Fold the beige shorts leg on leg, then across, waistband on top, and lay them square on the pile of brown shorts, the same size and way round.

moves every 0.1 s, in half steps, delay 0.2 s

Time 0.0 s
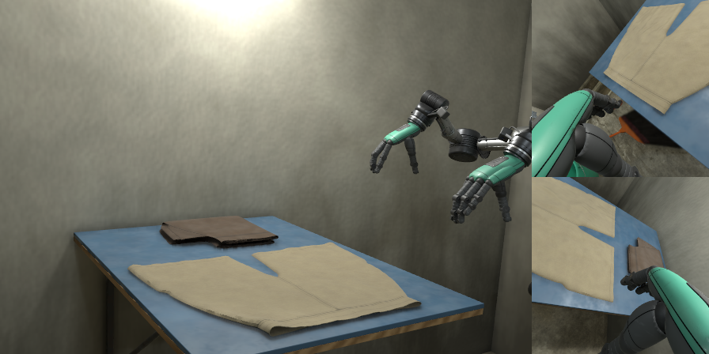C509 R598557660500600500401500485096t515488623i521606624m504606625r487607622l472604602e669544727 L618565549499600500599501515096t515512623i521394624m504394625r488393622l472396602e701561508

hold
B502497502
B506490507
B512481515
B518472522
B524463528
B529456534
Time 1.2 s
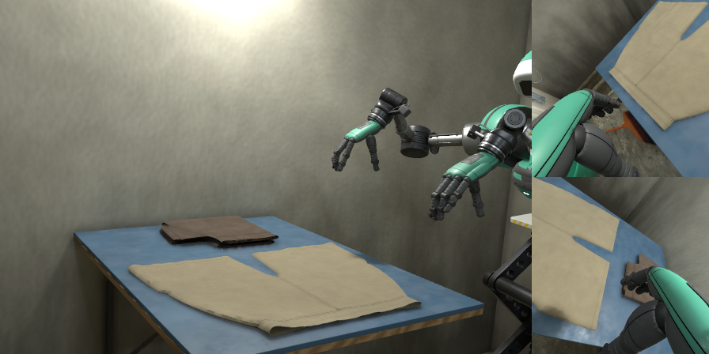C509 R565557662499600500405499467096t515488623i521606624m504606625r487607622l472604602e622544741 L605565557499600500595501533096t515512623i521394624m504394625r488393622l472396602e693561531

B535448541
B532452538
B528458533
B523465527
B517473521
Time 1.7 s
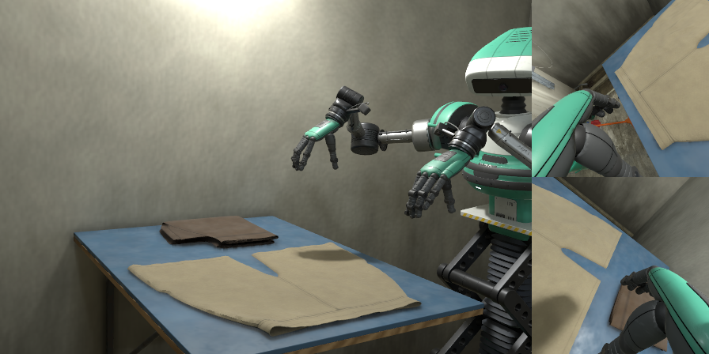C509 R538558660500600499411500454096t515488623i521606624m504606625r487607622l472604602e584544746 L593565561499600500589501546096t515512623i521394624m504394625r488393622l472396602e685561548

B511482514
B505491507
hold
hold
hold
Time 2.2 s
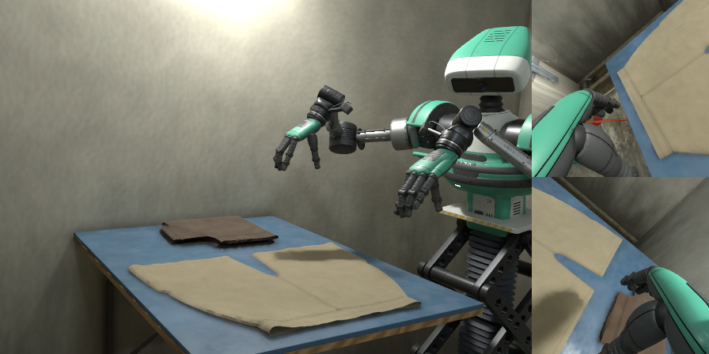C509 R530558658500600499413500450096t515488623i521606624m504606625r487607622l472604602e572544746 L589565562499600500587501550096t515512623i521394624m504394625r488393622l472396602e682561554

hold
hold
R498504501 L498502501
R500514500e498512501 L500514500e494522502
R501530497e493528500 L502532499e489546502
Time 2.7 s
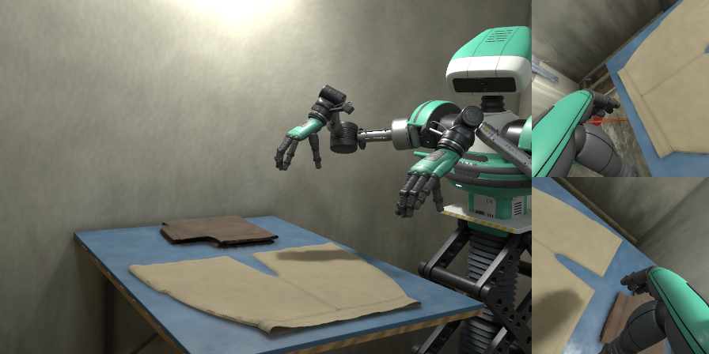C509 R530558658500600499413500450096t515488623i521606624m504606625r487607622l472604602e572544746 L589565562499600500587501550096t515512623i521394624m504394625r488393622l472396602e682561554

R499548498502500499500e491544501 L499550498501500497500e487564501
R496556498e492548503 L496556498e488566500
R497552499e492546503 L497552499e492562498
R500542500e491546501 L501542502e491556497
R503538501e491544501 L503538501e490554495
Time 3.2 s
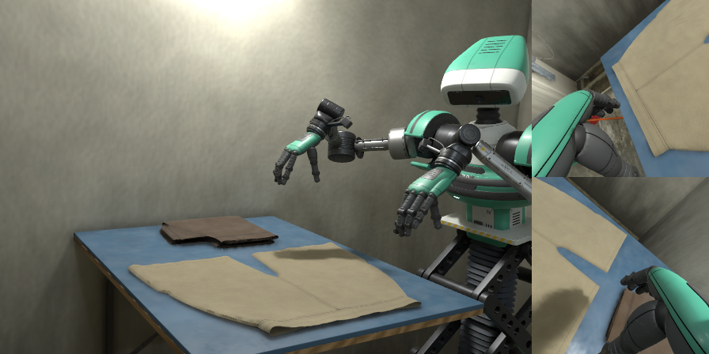C509 R530571658500600500413500450096t515488623i521606624m504606625r487607622l472604602e570555747 L589578561500600500586500550096t515512623i521394624m504394625r488393622l472396602e679576554

R503538501e489544502 L502538499e488556496
R500538500e488546500 L500540500e487556494
R500536500e487548499 L500536500e484556494
R503528501e486546497 L501526502e478554492
R504510502498500501500e488534496 L502510503499500503500e478542495
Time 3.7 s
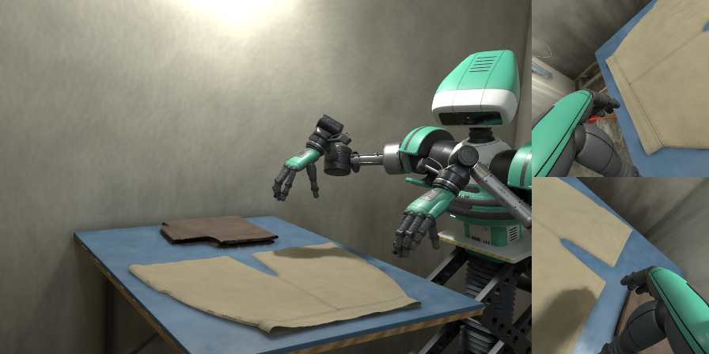C509 R530581658500600500413500450096t515488623i521606624m504606625r487607622l472604602e567567747 L589589561500600500586500550096t515512623i521394624m504394625r488393622l472396602e676591553

R504496502 L502498503
L503494501
hold
hold
hold
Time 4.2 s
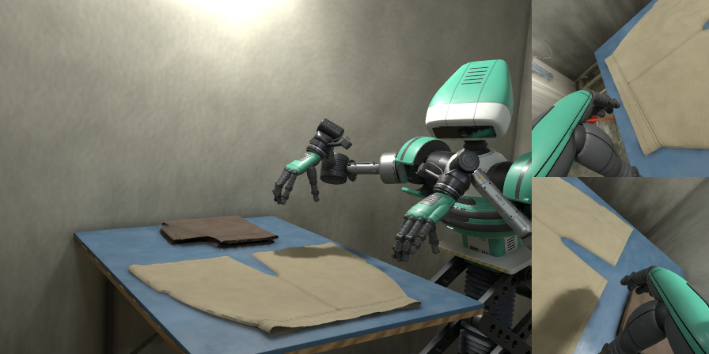C509 R531582658499600499413499450096t515488623i521606624m504606625r487607622l472604602e566571747 L590589562499600499586501550096t515512623i521394624m504394625r488393622l472396602e673596552

R503508501t500505501i500495501m500494500r500495500l500496502 L497506499t500495501i500505501m500506500r500506500l500504502
R509512503500498500500t500511501i500489501m500489500r500489500l500492504 L497510499t500489501i500511501m500511500r500511500l500508504e508492495
R515516505t500511501i500488501m500488500r500488500l500492504 L496514500t500489501i500512501m500512500r500512500l500508504e513488491
R518520505500498500500t500513500i500488500m500488500r500488500 L497514499t500487500i500512500m500512500r500512500e513490494
R520524506500498500500t500512500i500489500m500488500r500488500l501494503 L494516499t500488500i500511500m500512500r500512500l501506503e509498499
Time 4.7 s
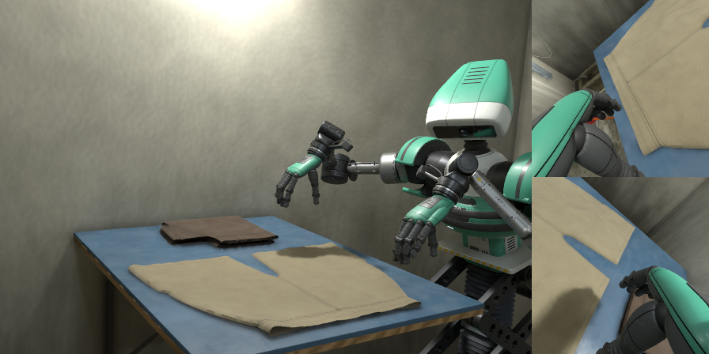C509 R532584658500600499414499449084t515497624i521595626m504597625r488597622l472598606e567571748 L589592562499600500586501550084t515503624i521405626m504403625r488403622l472402606e675595551

R523526506500496500500t500512500i500489500m500488500r500488500l501490503 L493520500t500488500i500511500m500512500r500512500l501509503
R524530508t500507500i500494500m500492500r500493500 L493522500502500499500t500493500i500506500m500508500r500507500l500510502
R526530507502496499500t500510500i500496500m500498500r500495500l500491501 L493522497t500490500i500504500m500502500r500505500l500509501
R526530507t500501500m500498500r500498500l500498500 L492522498t500499500m500502500r500502500l500502500
R526530507499496498500t500503500i500496500m500496500r500496500l500496500 L492522498t500497500i500504500m500504500r500504500l500504500
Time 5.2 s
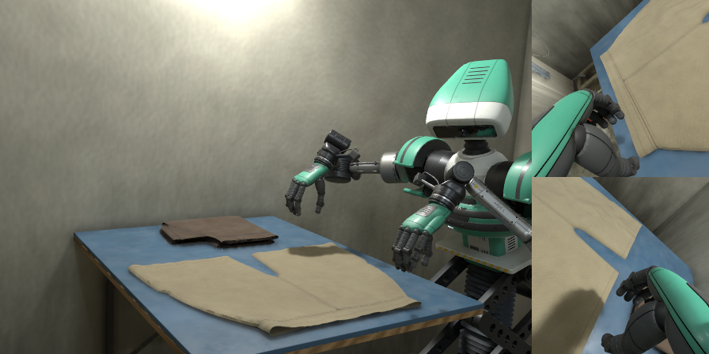C509 R538592660500600500415500447056t515512624i521582626m504582625r488583622l473586609e570572754 L587597561500600500586500550055t515488624i521418626m504418625r488417622l473415609e676596551

R527532509t501510499i500493500l500497500 L492522498t500490499i500507500
R530532509500496500500t500501500i500498500m500498500r500498500l500498500 L492522498t500499500i500502500m500502500r500502500l500502500
R527532509500496500500t500508499i500495499m500497499r500499500l500499500 L493522500499500498500t500492499i500505499m500503499l500501500
R524530508502496499500t499496500i500501500m500499500 L493522500t500504500i500499500m500501500
R523528506i500501500l500499500 L492520498i500499500
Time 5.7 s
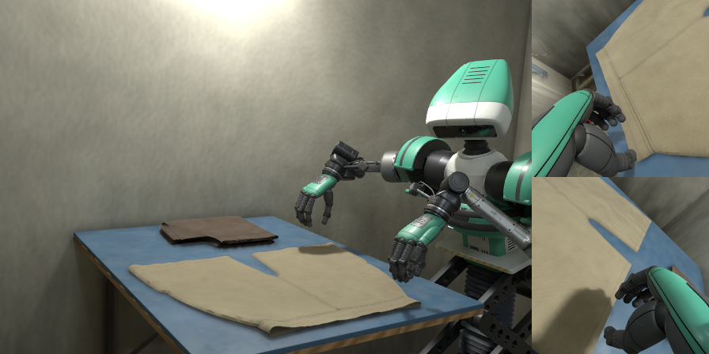C509 R546600662500600499417500444045t515518624i521577625m504579625r488579622l473582609e575570760 L585603561500600500586500550044t515482624i521423625m504421625r488421622l473418609e677597552

R525526505500498500500 L493520497
R522524508500496500500 L494518499
R520522506 L496516500
R515518505 L496512500
R511514502500498500500 L497510499
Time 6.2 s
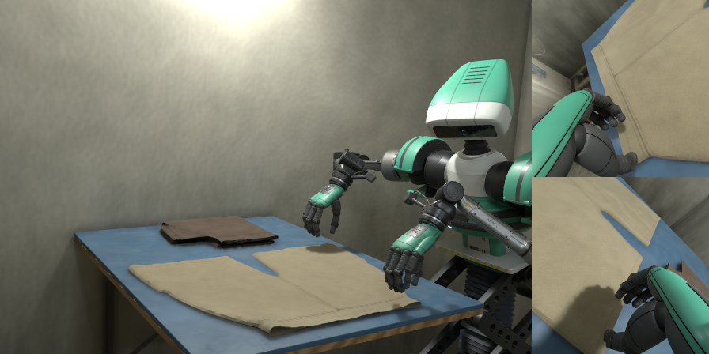C509 R552607664500600500419500442047t515516624i521578625m504578625r488579622l473581609e578569764 L583608561501600500586500550047t515484624i521422625m504422625r488421622l473419609e677599553

R507508503 L499506498
hold
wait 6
R502502499 L500502500
R502508499 L500508500
R500512500 L502512499
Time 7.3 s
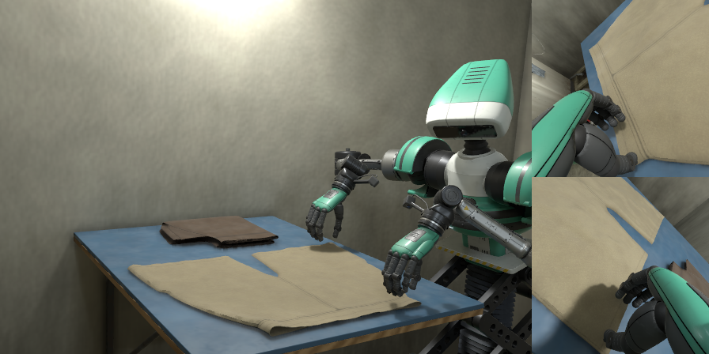C509 R553609664500600500419500441047t515516624i521578625m504578625r488579622l473581609e579569764 L583609560500600500586500550047t515484624i521422625m504422625r488421622l473419609e678600554

R500514500 L503512501
R500512500 L501512502
R501512502 L500512500
R501510502 L500510500
R500508500 L500508500
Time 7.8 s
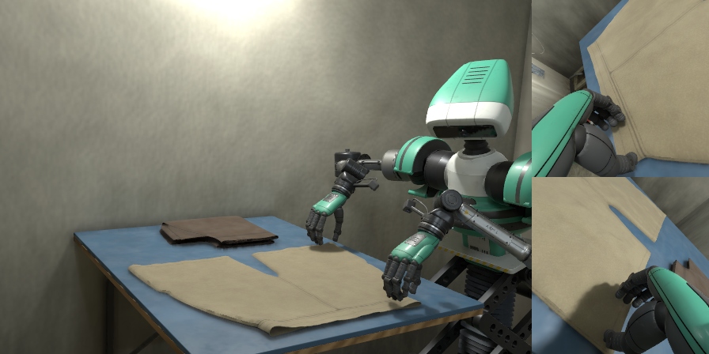C509 R553612664500600500419500441047t515516624i521578625m504578625r488579622l473581609e580569765 L583612560500600500586500550047t515484624i521422625m504422625r488421622l473419609e679601554

R500506500 L500506500
R500506500 L500506500
R500506500 L501506502
R500506500 L501506502
R500506500 L500506500
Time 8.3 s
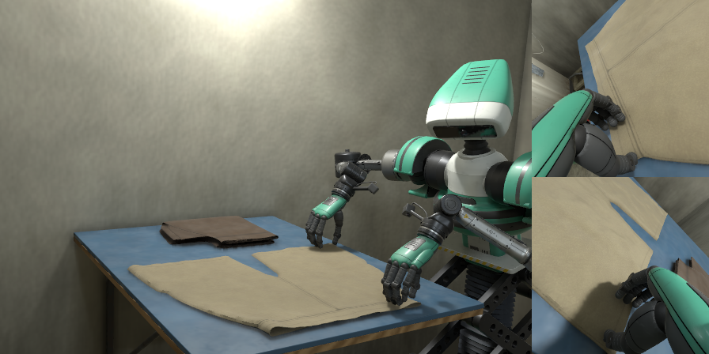C509 R553614664500600500419500441047t515516624i521578625m504578625r488579622l473581609e580570765 L583615560500600500586500550047t515484624i521422625m504422625r488421622l473419609e680601554

R501506502 L500508500
R501506502 L500508500
R500506500 L501508502m500499500
R499506498 Li500499500
R500506500 L500506500
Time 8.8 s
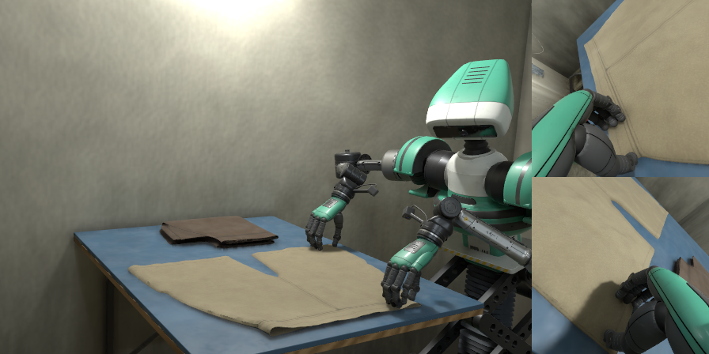C509 R553616665500600500419500441047t515516624i521578625m504578625r488579622l473581609e580570765 L583616560500600500586500550047t515484624i521422625m504422625r488421622l473419609e680601555

R500506500m500501500
Ri500501500 L500506500
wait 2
R500506500t501505500i500496500m500496500r500495500l500496500 Lt500496500i500505500m500504500r500505500l500505500
hold
Ri500495500r500495500l500496500 Lt500496500m500504500r500505500l500505500
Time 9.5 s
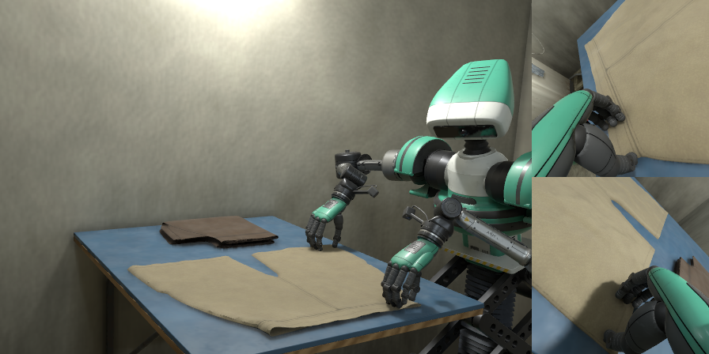C509 R553616664500600500419499441047t515516624i521578625m504578625r488579622l473581609e580570765 L583616560500600499586501550047t515484624i521422625m504422625r488421622l473419609e681602555

Rt500504500i500495500m500496500r500495500l500496500 Lt500496500i500505500m500504500r500505500l500505500
Rm500496500r500495500l500496500 Lm500504500r500505500l500505500
Rt500503500i500495500m500496500r500495500l500496500 Lt500497500i500505500m500504500r500505500l500505500
Rt500504500i500495500m500496500r500495500l500496500 L501508502t500496500i500505500m500504500r500505500l500505500
Ri500495500m500496500r500495500l500495500 Li500505500m500504500r500505500l500505500
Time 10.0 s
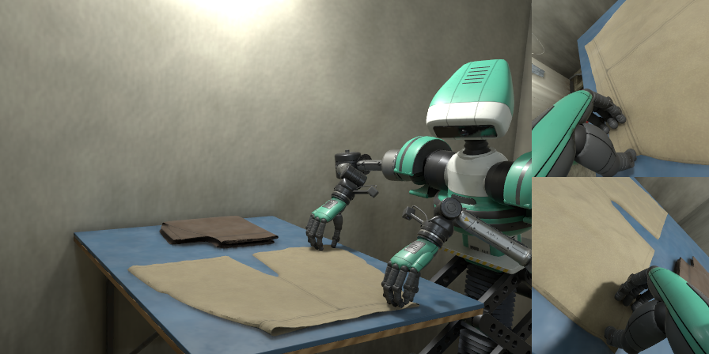C509 R553616664500600500419499441038t515521624i521573625m504573625r488570622l472574609e580570765 L582616560499600499586501550038t515479624i521426625m504427625r488429622l472428609e681602555

Rt500504500i500495500m500496500r500495500l500495500 Lt500496500i500505500m500504500r500505500l500505500
Rt500504500i500495500m500495500r500495500l500495500 L503506501t500496500i500505500m500504500r500505500l500505500
Rt500504500i500494500m500495500r500495500l500495500 Lt500496500i500506500m500505500r500505500l500505500
R503506501t500505500i500494500m500495500r500495500l500495500 Lt500496500i500506500r500505500l500505500
Rt500505500i500498499m500495500r500494500l500494500 Lt499495500i500507500m500505500r500505500l500505500
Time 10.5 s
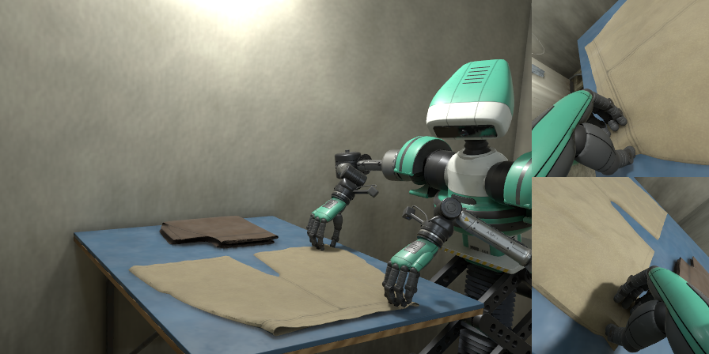C509 R553616664499600499419499441029t515524624i521570626m504568625r488563622l472567609e580570765 L583616560499600499586501550029t516475624i521430626m504431625r488437622l472435609e681601555

Rt500505500m500495500r500494500l500494500 Lt499495500i500507499m500505500r500505500l500505500
R501506502t500505500m500495500r500494500l500494500 Lt499495500i500508499m500505500r500505500l500505500
Rt500505500m500494500r500494500l500494500 Lt500495500i500508499m500505500r500505500l500505500
Rt500506499i500501500m500499499r500494500l500494500 Lt500494500m500505500r500505500l500505500
Rt499506499r500494500l501494500 Lt500494500i500501500m500505500r500505500l500506500
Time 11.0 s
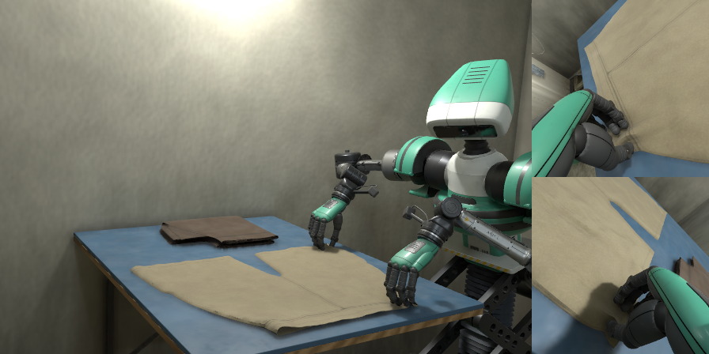C509 R553616664500600500419500441021t515529625i521568625m504563626r488555622l472558609e580570765 L583616560499600500586501550017t515469625i521437626m504438625r488444622l472443609e681601555

Rt499506500m500500499r500495499l501494500 Lt499494500m500505500r500506500l501506500
Rt499504500 Lt499493500m500505500r500505500
Rt499504500i500501500m500499500 Lt499493500m500506500
Rt499505500 Lt499492499m500506499
Rt499505500 Lt499492499m500501499
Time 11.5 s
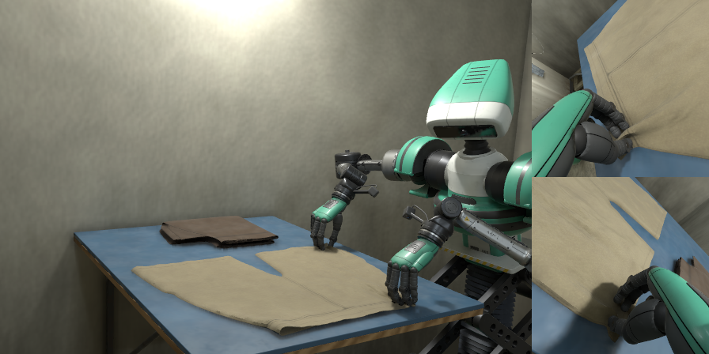C509 R553616664500600500419500441016t516535625i521569625m504564625r488547621l473550610e580570765 L583616560500600500586501550007t516463626i521439626m504443626r488452622l473451609e680601555

Rt499505500i500501500m500499500 Lt501482493i499509497m500506497r500496499l500496500
Rt499506500 L500508500t503470486i499516494m500509495
Rt499507499 Lt505461478i499522491m500513494
Rt499505499i500501500r500502501l499501500 L499506498i499520492
Rt501514494i500493499m500495498r500514500l500514500 Lt504464480
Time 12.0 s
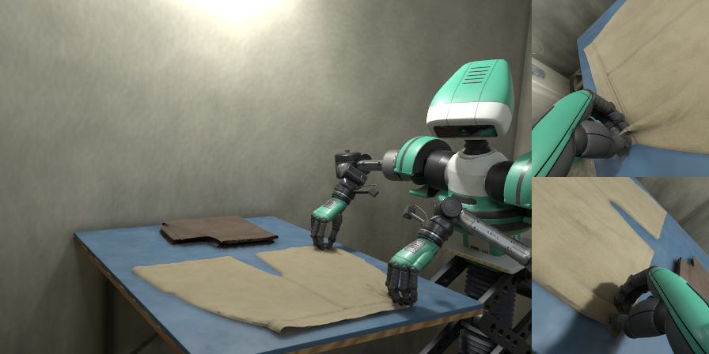C509 R553616664500600500419500441012t516540625i521571625m504565626r487547621l473549610e580570765 L583616561500600500587500550002t516459625i521440625m504443626r488449621l473448609e680601555

Rt503526487i499486497m500491497r500514500
Rt504534480i499481495m500488495
Rt503529483 L499508498
hold
Rt502524485m501489496
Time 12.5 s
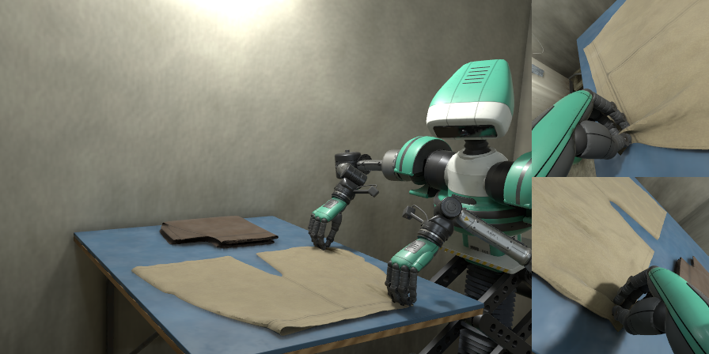C509 R553616664500600500419500441000t517552621i520566624m503564625r488560621l473563610e580570765 L583616560500600500586500550001t517458625i523440625m502444625r488449621l473447609e680601555

hold
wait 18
R498496497 L499500498
R497486495 L496494498
R495478496 L496490498502500499500
R496474498t502521487i500485495 L497486499
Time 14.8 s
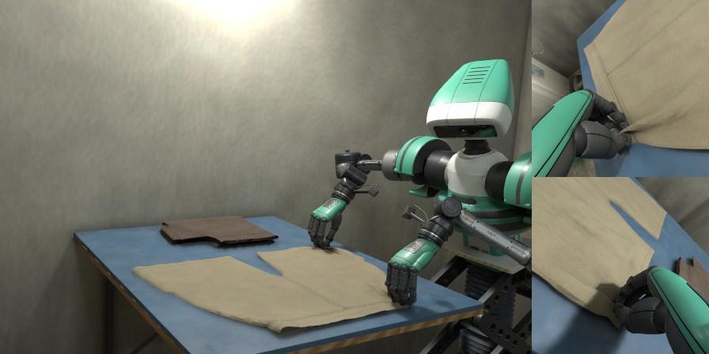C509 R553615664500600500419500441000t517555620i520566625m504562625r487561621l473563610e579570764 L583615560500600500586500550000t517458625i523440625m502444625r488449621l473447609e680601554

R495474496 L497484499
R495476496 L496486498
R495476496r500499500l500499500 L496486498
R495474496m501494497 L497486499
R496476498 L499484498
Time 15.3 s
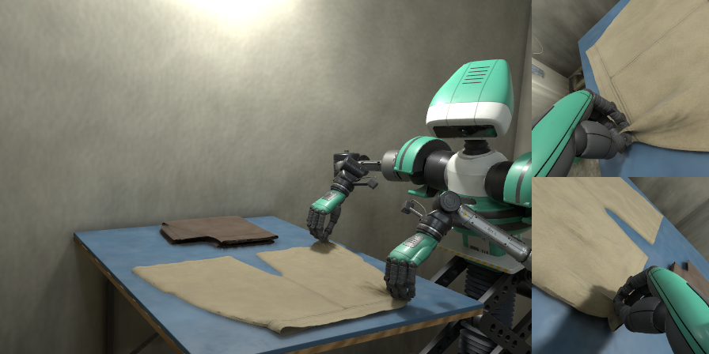C509 R552609663500600500419500441000t518557619i521567625m504558624r487561621l473563610e578570763 L582612560501600500586499550000t517458625i523440625m502445625r488449621l473447609e677600554

R496478498 L499486498
R499486498 L497492499
hold
R500500500
hold
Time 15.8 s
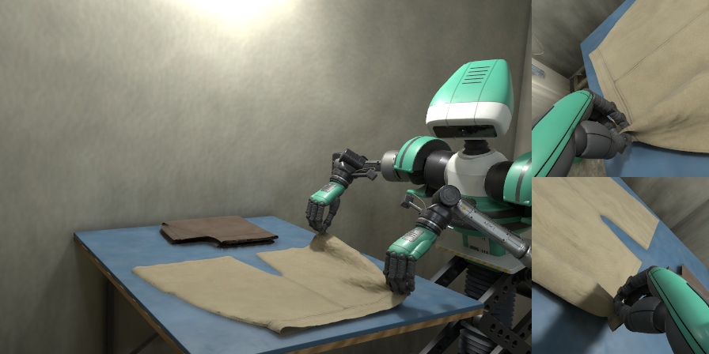C509 R551604662500600500419500441000t518557619i521566625m504558624r488560621l473562610e577570762 L581609560501600500587499550000t517458625i523440625m502445625r488449621l473447609e676600554

hold
R499490498 L500496500
R496482498500502500500 L500494500
R493476497 L499492498
R494476494 L499492498
R493472493 L497492499
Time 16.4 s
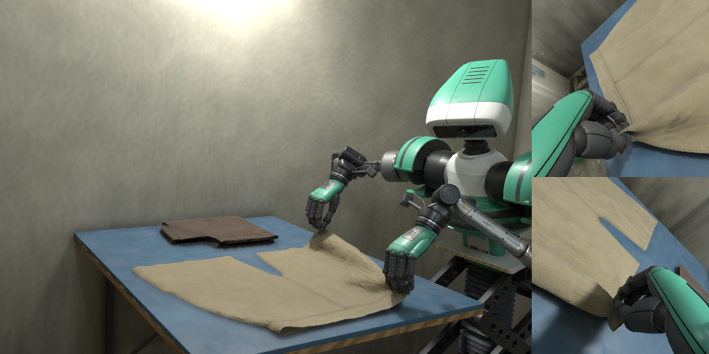C509 R550601662500600500419500442000t518557619i521566625m504558624r488560621l473562610e576571760 L581608560501600500587499550000t517458625i523440625m502445625r488449621l473447609e675599554

R491470494500502500500 L497492499
R488468493 L497492499
R488468493 L497490499
R487466491 L496488498
R485466491500502500500 L496488498
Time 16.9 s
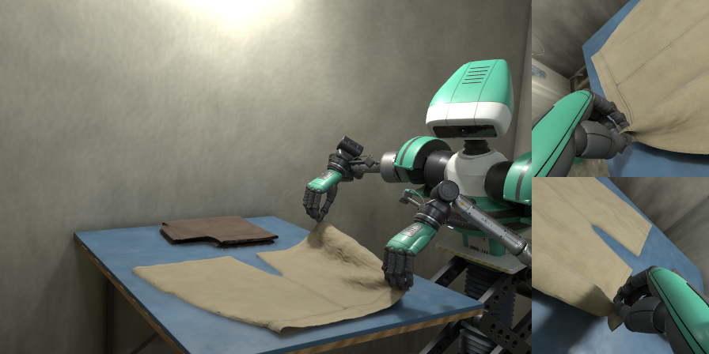C509 R547593660500600500418500442000t518557619i521566625m504558624r488560621l473562610e572572756 L580606559501600500586499550000t517458625i523440625m502445625r488449621l473447609e673599554

R484466489 L497490499500502500500
R482464488500502500500 L497490499
R481464489498504501500 L496488498
R478466488 L495488496
R477466486500502500500 L493490497
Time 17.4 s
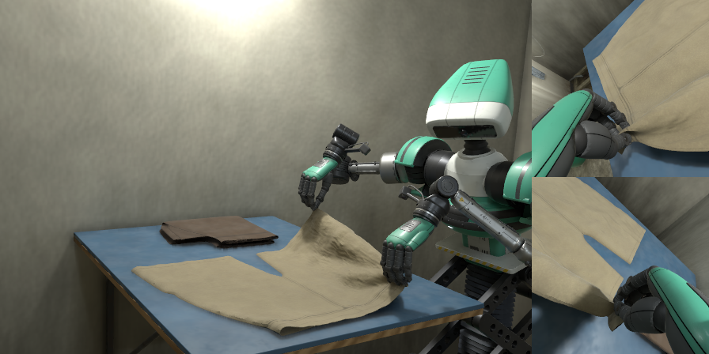C509 R543584657500600500417500444000t518557619i521566625m504558624r488560621l473562610e567572749 L579603559501600500587499549000t517458625i523440625m502445625r488449621l473447609e671598553

R477466486500502500500 L494490499
R476470485 L494488499
R476472485500502500500 L495488496
R476474485 L495490496
R474474486501502502500 L493492497
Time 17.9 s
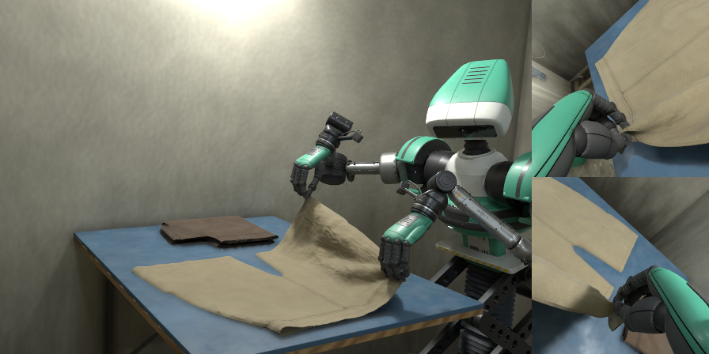C509 R536575653501600500416500446000t518557619i521566625m504558624r488560621l473562610e563570740 L577600558501600500587499549000t517458625i523440625m502445625r488449621l473447609e669597553

R474476486 L494492499
R476478485498502501500 L496490498
R477480486 L496492498
R477484486 L495492496
R477484486 L495492496
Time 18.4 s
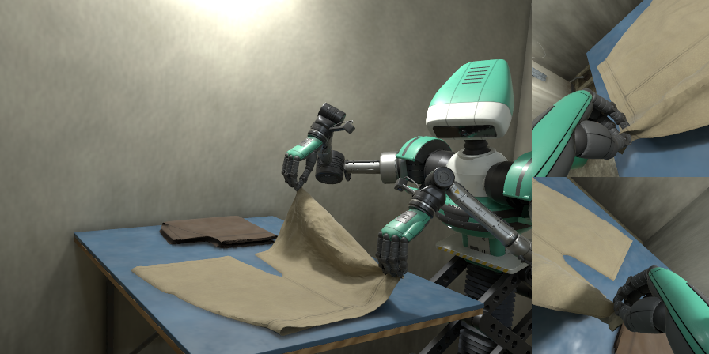C509 R529569649500600500415500447000t518557619i521566625m504558624r488560621l473562610e560568733 L576598557501600500587499549000t517458625i523440625m502445625r488449621l473447609e667596553

R480486487 L496492498
R482488490 L496494498
R485490491500502500500 L496496498
hold
R497498499 L500498500
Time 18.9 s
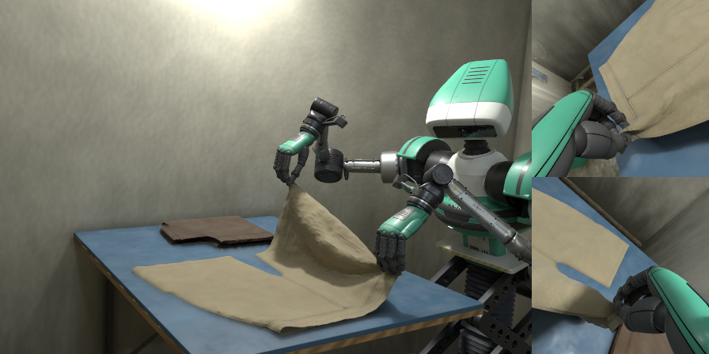C509 R524566646500600500415500447000t518557619i521566625m504558624r488560621l473562610e558566728 L574597557501600500587499549000t517458625i523440625m502445625r488449621l473447609e665595553

hold
hold
hold
hold
R502498499
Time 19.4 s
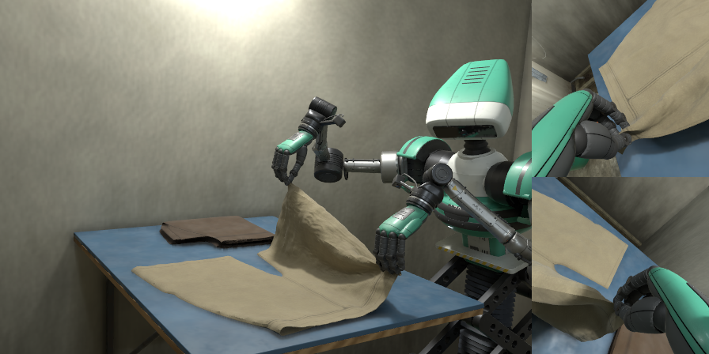C509 R523566646500600500415500448000t518557619i521566625m504558624r488560621l473562610e558566728 L574597557501600500587499549000t517458625i523440625m502445625r488449621l473447609e665595553

hold
hold
hold
hold
hold
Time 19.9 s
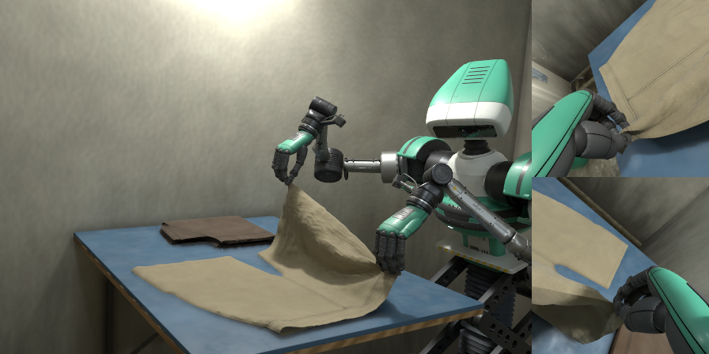C509 R524566646500600500415500448000t518557619i521566625m504558624r488560621l473562610e558566728 L574597557501600500587499549000t517458625i523440625m502445625r488449621l473447609e665595553

hold
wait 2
R501498502 B502500500
B506500500
B511501500
B517501500
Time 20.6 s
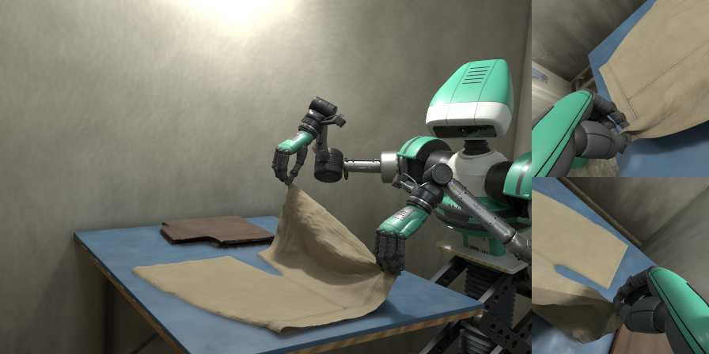C509 R523566646500600500415500448000t518557619i521566625m504558624r488560621l473562610e557566727 L574596556500600500587499549000t517458625i523440625m502445625r488449621l473447609e664595553

B522500500
B525500500
B528500500
B532500500
B534500500
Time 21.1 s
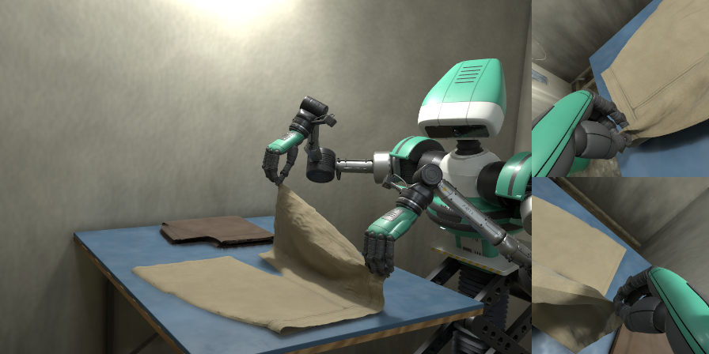C509 R514566640500600500415500448000t518557619i521566625m504558624r488560621l473562610e547566721 L565597551501600500587499549000t517458625i523440625m502445625r488449621l473447609e654595547

B536501500
B537501500
B538500500
B537500500
B536500499
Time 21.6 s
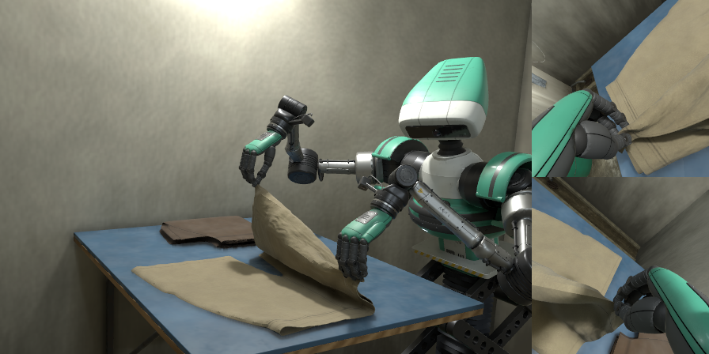C509 R498566630500600500415500448000t518557619i521566625m504558624r488560621l473562610e530566712 L548597541501600500587499549000t517458625i523440625m502445625r488449621l473447609e637595537

B534500499
B532500500
B528500500
B525500500
B521501500
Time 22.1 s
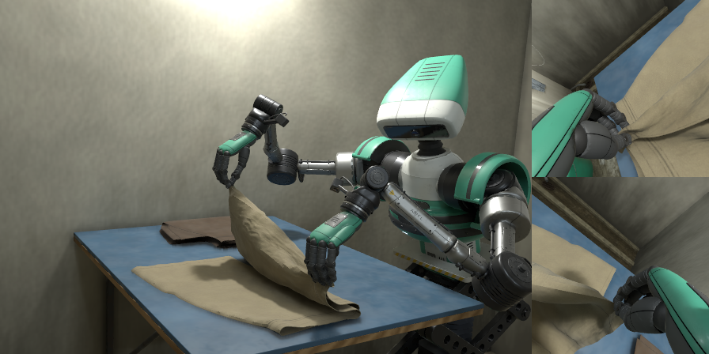C509 R482566621500600500415500448000t518557619i521566625m504558624r488560621l473562610e515566703 L532597532501600500587499549000t517458625i523440625m502445625r488449621l473447609e622595528

B517501500
B512500500
B507500500
hold
hold
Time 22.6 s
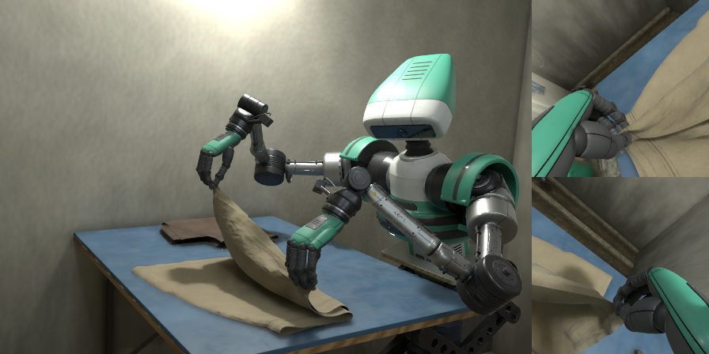C509 R474566616500600500415500448000t518557619i521566625m504558624r488560621l473562610e508566699 L524597527501600501587499549000t517458625i523440625m502445625r488449621l473447609e615595524

hold
hold
hold
hold
hold
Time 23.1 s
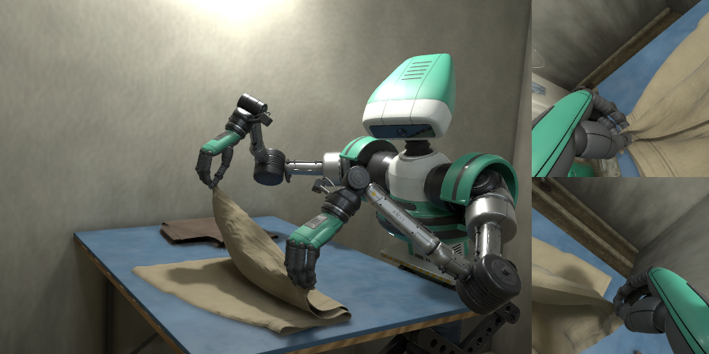C509 R474566617500600500415500448000t518557619i521566625m504558624r488560621l473562610e508566699 L524597527501600500587499549000t517458625i523440625m502445625r488449621l473447609e615595524

hold
hold
hold
R495502496 L500500500
R488506493 L499502498498500501500
R485510491499500503500 L496504498
